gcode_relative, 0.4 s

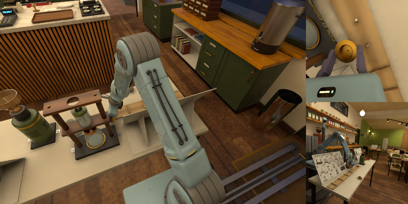R 575 180 52, 12 44 -89, 96 -28 -1, 50. Base. Camera 13 155 696, 62 -26 -74, -38 -92 0

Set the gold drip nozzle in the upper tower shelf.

G91 G1 X24.5 Y0.3 Z86.0 A0.0 B0.3 C-3.5 S41.3
